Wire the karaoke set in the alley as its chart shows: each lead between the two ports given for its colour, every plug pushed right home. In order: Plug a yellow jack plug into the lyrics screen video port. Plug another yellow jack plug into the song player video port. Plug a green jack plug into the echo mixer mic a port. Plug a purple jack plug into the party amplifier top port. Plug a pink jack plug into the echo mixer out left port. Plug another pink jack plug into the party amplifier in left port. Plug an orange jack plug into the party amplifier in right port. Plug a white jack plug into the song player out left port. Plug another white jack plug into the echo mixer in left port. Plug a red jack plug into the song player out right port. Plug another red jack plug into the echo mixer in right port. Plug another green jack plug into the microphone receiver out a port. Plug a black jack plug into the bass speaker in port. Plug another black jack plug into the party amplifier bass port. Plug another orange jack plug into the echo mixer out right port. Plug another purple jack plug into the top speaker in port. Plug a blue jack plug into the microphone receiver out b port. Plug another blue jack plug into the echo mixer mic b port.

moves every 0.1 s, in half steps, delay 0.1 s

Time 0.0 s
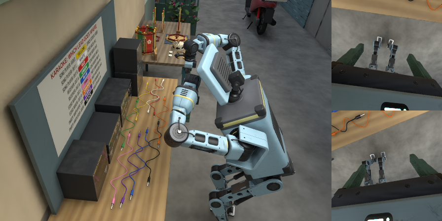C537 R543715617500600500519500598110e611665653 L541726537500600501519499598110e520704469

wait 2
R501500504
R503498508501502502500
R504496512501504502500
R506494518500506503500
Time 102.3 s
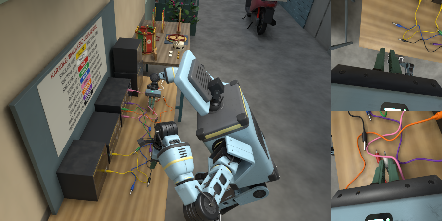C537 R484781625489579439402500518010e566723657 L494724441476597502509500600011e539708379

R491446482500528500500
R489452476499532498500
R489454466497536500500e526484508
R486454453498536501500
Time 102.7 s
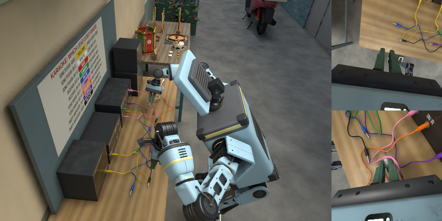C537 R482770620474578444409500542010e573720659 L494724441476597502509500600011e539708379

R484456439500534500500
R482458428499534498500
R479458420499536498500
R480462415500536500500
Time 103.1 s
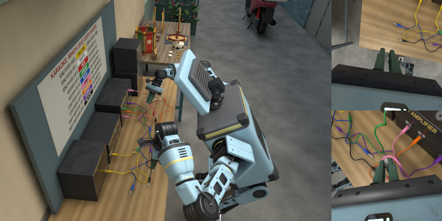C537 R478760605461579453424500564010e572717658 L494724441476597502509500600011e539707379

R481468413498536501500e462472487
R481478416497536500500
R482490418499536498500
R482504418499536498500
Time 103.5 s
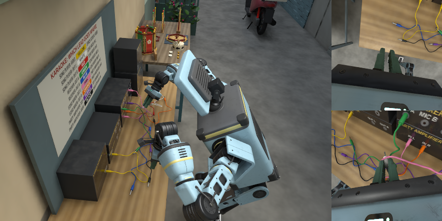C537 R474755586449579466444500583010e561711654 L494724442476597502509500600011e539708379

R484518417498536501500
R485526418498536501500
R484528421499536498500e410480443
R483530422499536498500e407478428
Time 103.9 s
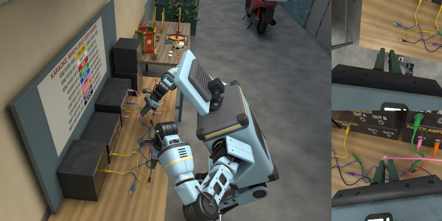C537 R470760568441578480468500595010e543706644 L494724442476597502509500600011e539708379

R477534424499536498500e406494421
R472538428499534498500e410508413
R461546437500534500500
R454558450500532500500
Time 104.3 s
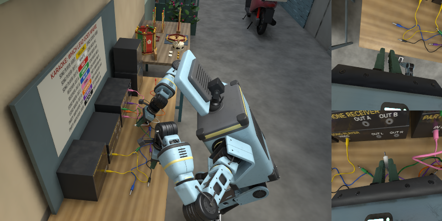C537 R465767554438579494491500600010e528705630 L494725441476597502509500600011e539708379

R457558460498524501500
R464558470500516500500
R470554478e473530455
R478548484500500503500e485524474
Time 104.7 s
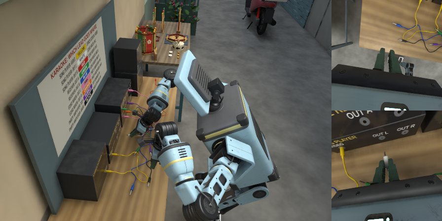C537 R455781545438578505507500600010e515714612 L494724441476597502509500600011e539708379

R491528492
R499510498
R500500500
hold
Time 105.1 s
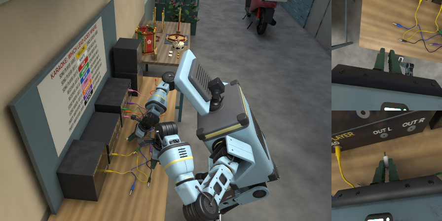C537 R454785544437578504507500600010e514717611 L494724441476597502509500600011e539708379

R498500501
R484500505
R469498509501502502500
R465498510
